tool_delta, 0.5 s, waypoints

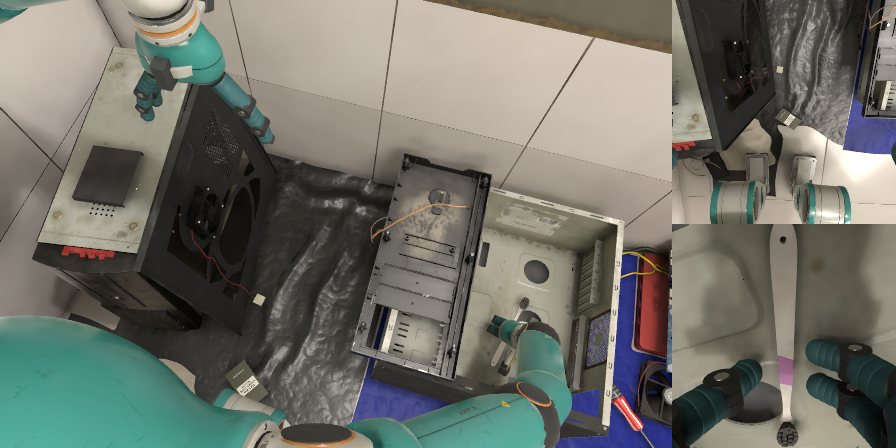R 389 1120 232, 13 96 25, -86 -2 52, 26, tips 0 -22 146, 12 21 147, -12 21 147. L -155 498 362, 0 100 0, 96 0 -29, 126, tips 0 75 145, 12 -74 147, -12 -74 147. Camera 1163, 0 91 41, 100 0 0

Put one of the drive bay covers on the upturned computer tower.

R449509325500500499500t500500500i500499500m500499500
